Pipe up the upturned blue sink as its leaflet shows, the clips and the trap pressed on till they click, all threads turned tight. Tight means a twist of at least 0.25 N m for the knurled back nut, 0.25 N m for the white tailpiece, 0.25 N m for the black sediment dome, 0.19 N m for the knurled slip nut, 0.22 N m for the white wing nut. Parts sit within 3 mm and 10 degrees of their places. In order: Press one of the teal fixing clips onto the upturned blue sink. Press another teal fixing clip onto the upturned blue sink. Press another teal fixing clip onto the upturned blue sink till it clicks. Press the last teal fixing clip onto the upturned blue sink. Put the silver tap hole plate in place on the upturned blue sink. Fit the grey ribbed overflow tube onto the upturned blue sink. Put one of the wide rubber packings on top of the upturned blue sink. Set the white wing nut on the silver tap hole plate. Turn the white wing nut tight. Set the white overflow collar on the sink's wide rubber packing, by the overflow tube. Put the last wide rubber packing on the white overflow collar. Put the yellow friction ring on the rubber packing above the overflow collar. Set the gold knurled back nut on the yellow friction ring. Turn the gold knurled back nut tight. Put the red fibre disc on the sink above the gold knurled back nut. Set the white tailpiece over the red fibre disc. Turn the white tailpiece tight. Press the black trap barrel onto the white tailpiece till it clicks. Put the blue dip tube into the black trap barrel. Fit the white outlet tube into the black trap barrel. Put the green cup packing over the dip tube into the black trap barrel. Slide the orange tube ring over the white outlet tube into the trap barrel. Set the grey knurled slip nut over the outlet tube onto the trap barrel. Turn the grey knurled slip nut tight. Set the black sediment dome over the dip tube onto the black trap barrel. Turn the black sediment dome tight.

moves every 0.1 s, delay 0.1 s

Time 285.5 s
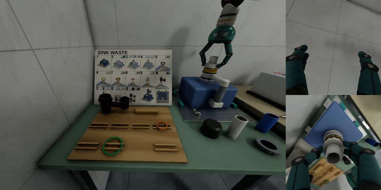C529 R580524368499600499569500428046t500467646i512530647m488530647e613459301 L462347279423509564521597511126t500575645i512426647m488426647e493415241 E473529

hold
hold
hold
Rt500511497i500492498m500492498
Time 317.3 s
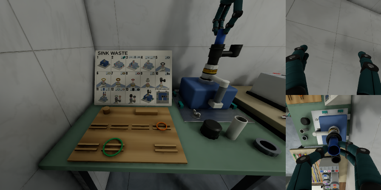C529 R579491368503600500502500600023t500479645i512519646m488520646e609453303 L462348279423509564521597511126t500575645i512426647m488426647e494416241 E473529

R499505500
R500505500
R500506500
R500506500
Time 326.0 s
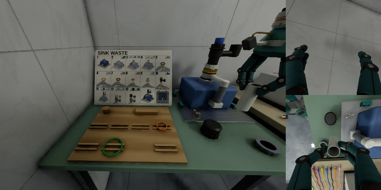C529 R580526317500600500502500600023t500479645i512519646m488519646e622428268 L462347279423509564521597511126t500575645i512426647m488426647e494415241 E473529

R514452534
R513452534
R513452535
R514453534
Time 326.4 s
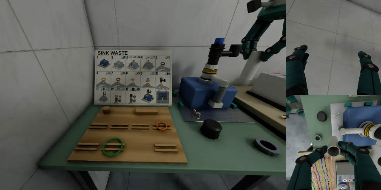C529 R586504332500600500502500600023t500479645i512519646m488519646e622429270 L462347279423509564521597511126t500575645i512426647m488426647e494415241 E473529

R514454534
R514456536
R515465540
R517476543
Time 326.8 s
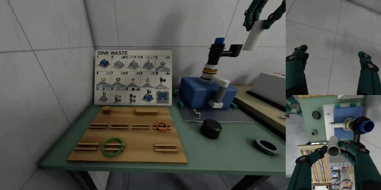C529 R592484348500600500501500600023t500479645i512519646m488519646e621438282 L462347279423509564521597511126t500575645i512426647m488426647e494415241 E473529

R518490543
R517499541e478526540
R512502531
R507502520
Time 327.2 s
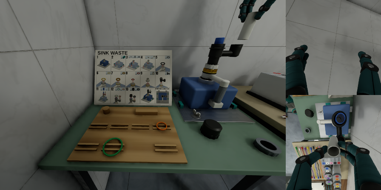C529 R599480366499600499501501600023t500479645i512519646m488519646e613449298 L462347279423509564521597511126t500575645i512426647m488426647e494415241 E473529

R504502510
hold
hold
hold
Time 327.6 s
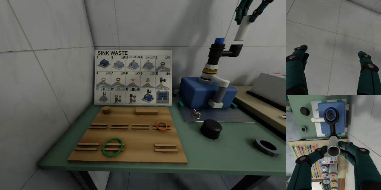C529 R601481369500600500501500600023t500479645i512519646m488519646e611451301 L462347279423509564521597511126t500575645i512426647m488426647e494415241 E473529

hold
R500502500
R501504501
R501505502
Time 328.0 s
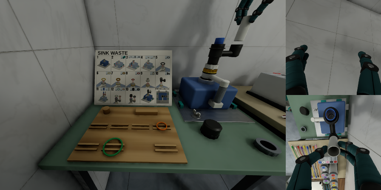C529 R601482369501600500502500600023t500479645i512519646m488519646e611451300 L462347279423509564521597511126t500575645i512426647m488426647e494416241 E473529

R500506501
R500506500
R500504500
R500504500
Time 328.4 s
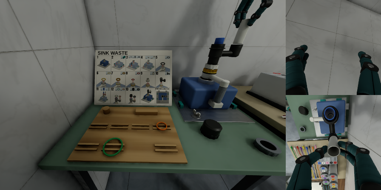C529 R601484370501600500502500600023t500479645i512519646m488519646e612451300 L462347279423509564521597511126t500575645i512426647m488426647e494415241 E473529

R500505500
R500505500
R500505500
R500506500
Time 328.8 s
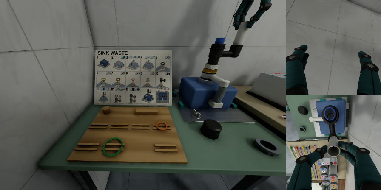C529 R601486370501600500502500600023t500479645i512519646m488519646e613451299 L462347279423509564521597511126t500575645i512426647m488426647e494415241 E473529

R500506500
R500506500
R500505500
R500505500
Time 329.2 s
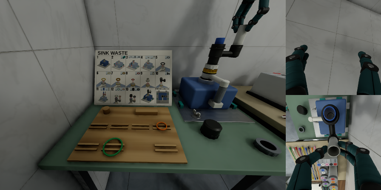C529 R601489370501600500502500600023t500479645i512519646m488519646e613452299 L462347279423509564521597511126t500575645i512426647m488426647e494415241 E473529

R500506500
R500506500
R500504500
R500502500
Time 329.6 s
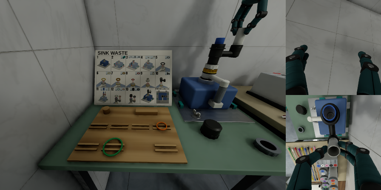C529 R601491370500600500502500600023t500479645i512519646m488519646e614452298 L462347279423509564521597511126t500575645i512426647m488426647e494415241 E473529

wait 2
Rt500506498i500495498m500495498
Rt500501500i500499500m500499500
Rt500499500i500501500m500501500
Rt500498500i500503500m500503500
Rt500497500i500504500m500504500
Rt500494500i500507500m500507500
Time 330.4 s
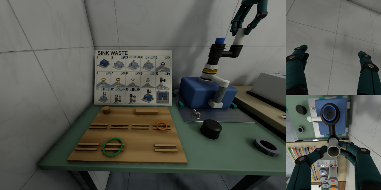C529 R601491370500600500502500600029t500476645i512522647m488522646e614452298 L462347279423509564521597511126t500575645i512426647m488426647e494416241 E473529

Rt500495500
Rt500497500
hold
hold
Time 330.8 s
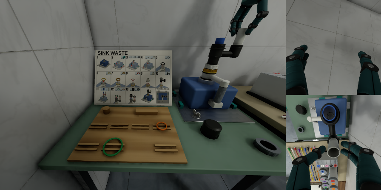C529 R601491370500600500502500600039t500471645i512528647m488528647e614452298 L462347279423509564521597511126t500575645i512426647m488426647e494415241 E473529

R500497500
R500491500
R497486499t500492500i500508500m500508500
R491481496t500486500i500514500m500514500
R482481490
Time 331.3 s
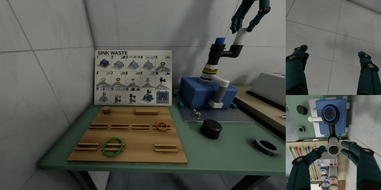C529 R600487369500600500502500600047t500467645i512531647m488531647e613451299 L462347279423509564521597511126t500575645i512426647m488426647e494415241 E473529

R470486483
R460494477
R453501473
R450507471
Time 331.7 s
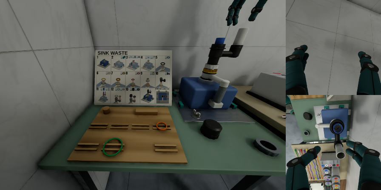C529 R586482361501600501502499600067t500458645i512541647m488541646e615449297 L462347279423509564521597511126t500575645i512426647m488426647e494415241 E473529

R449509471
R450513472
R452519474
R454526475e493507509
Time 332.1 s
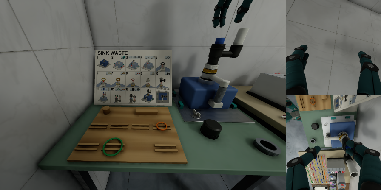C529 R564486348501600501502499600067t500457645i512541647m488541646e614451298 L462347279423509564521597511126t500575645i512426647m488426647e494416241 E473529

R456532476e493511511
R458535476
R459536476500500500500
R459536477
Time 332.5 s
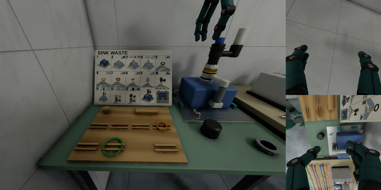C529 R545500337501600500502500600067t500457645i512541647m488541646e609458304 L462347279423509564521597511126t500575645i512426647m488426647e494415241 E473529

R458536477
R459536477
R459536477
R458537477
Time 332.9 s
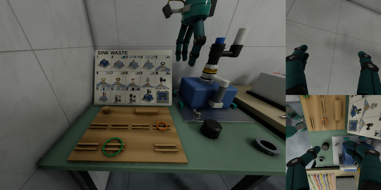C529 R527516327501600500502500600067t500457645i512541647m488541646e597470313 L462347279423509564521597511126t500575645i512426647m488426647e494415241 E473529

R459536477
R459536477
R459536477501500501500
R458537476e460528506
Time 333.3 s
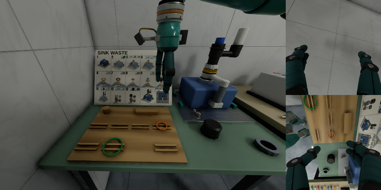C529 R509532316501600500502500600067t500457645i512541647m488541646e580484319 L462347279423509564521597511126t500575645i512426647m488426647e494415241 E473529

R458537476
R458536477
R459536477
R461534478
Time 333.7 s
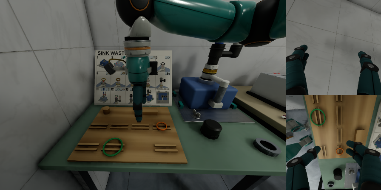C529 R488550305501600500502500600067t500457645i512541647m488541646e561497319 L462348279423509564521597511126t500575645i512426647m488426647e494416241 E473529

R465531479
R472525483
R480517489
R489510494
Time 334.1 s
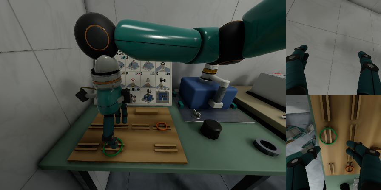C529 R476561298501600500502500600067t500457645i512541647m488541646e548504315 L462347279423509564521597511126t500575645i512426647m488426647e494416241 E473529

hold
hold
hold
R500500500
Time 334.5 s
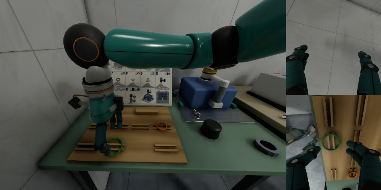C529 R474562297500600501502499600067t500457645i512541647m488541646e547505315 L462347279423509564521597511126t500575645i512426647m488426647e494416241 E473529

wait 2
R500501500
R500503499
R500505497
R499505497
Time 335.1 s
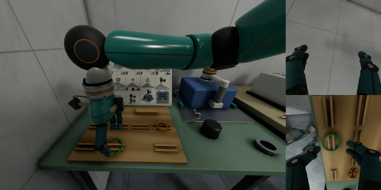C529 R474563296500600500502500600067t500457645i512541647m488541646e547506314 L462347279423509564521597511126t500575645i512426647m488426647e494416241 E473529

R499505497
R500505498
R500505498
R500505497
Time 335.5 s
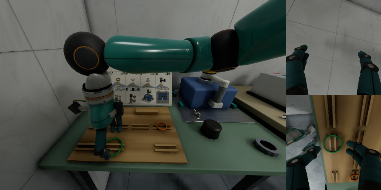C529 R474566295500600501502499600067t500457645i512541647m488541646e547507313 L462347279423509564521597511126t500575645i512426647m488426647e494416241 E473529

R500505497
R500506499
R500506500e500500501
R500506500
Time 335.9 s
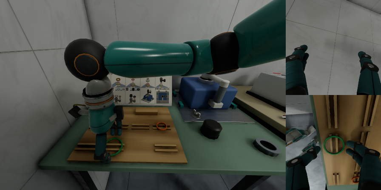C529 R474568294500600500502500600067t500457645i512541647m488541646e547508313 L462347279423509564521597511126t500575645i512426647m488426647e494416241 E473529

R500505501
R500505500
R500505500
R500505500
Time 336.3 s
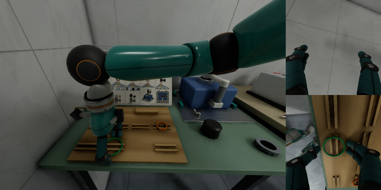C529 R474570294500600501502499600067t500457645i512541646m488541646e547508313 L462347279423509564521597511126t500575645i512426647m488426647e494415241 E473529

R500500500
hold
hold
hold
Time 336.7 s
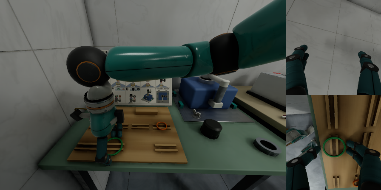C529 R474570294500600501502499600067t500457645i512541647m488541646e547508313 L462347279423509564521597511126t500575645i512426647m488426647e493415241 E473529

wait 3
Rt500504500i500496500m500496500
Rt500505500i500495500m500495500
Rt500505500i500495500m500495500
R500501500t500505500i500495500m500495500
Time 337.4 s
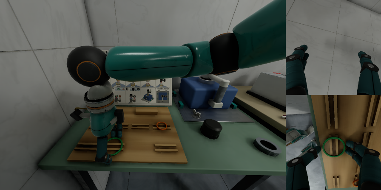C529 R474570294500600501502499600060t500461645i512538647m488538646e547508313 L462347279423509564521597511126t500575645i512426647m488426647e493415241 E473529

Rt500505500i500495500m500495500
Rt500505500i500495500m500495500
Rt500499500i500499500m500501500 L500500500
Rt500503500i500498500m500497500
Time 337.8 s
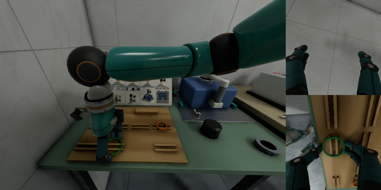C529 R474570295500600501502499600055t500464646i512536647m488536647e547508313 L462347279423509564521597511126t500575645i512426647m488426647e493415241 E473529

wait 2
R500497500i500497500
R502492501
R507483506t500504499
R514475510
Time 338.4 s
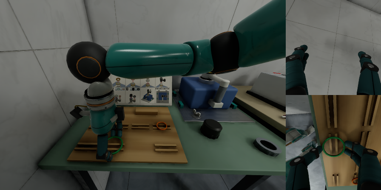C529 R476566296500600501502499600055t500464646i512536647m488535647e548507314 L462347279423509564521597511126t500575645i512426647m488426647e494415241 E473529

R524468515
R531464521
R535462524
R537461525
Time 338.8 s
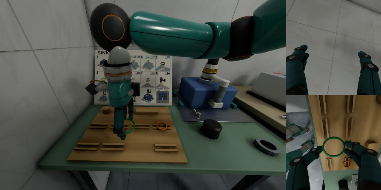C529 R488551304500600501502499600055t500464645i512536647m488535647e562497319 L462347279423509564521597511126t500575645i512426647m488426647e494415241 E473529

R537462525
R538462526e540467502
R538462525
R538461526
